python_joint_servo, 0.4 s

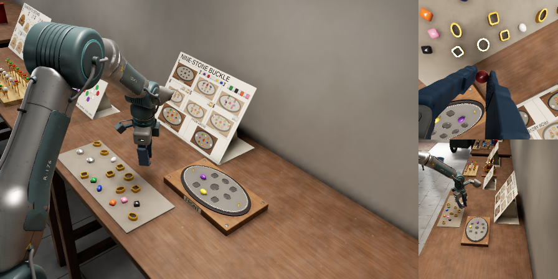R joints -21 37 93 5 40 73, 621 239 91, 15 11 -98, 81 56 19, 24. Torso joints 158. Base. Camera -77 -452 785, 71 46 -54, 58 -81 7
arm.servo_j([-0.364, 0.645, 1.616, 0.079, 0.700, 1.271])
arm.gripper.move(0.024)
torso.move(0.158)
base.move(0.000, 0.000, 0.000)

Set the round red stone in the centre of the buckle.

arm.servo_j([-0.175, 0.664, 1.571, 0.142, 0.743, 0.967])
arm.gripper.move(0.014)
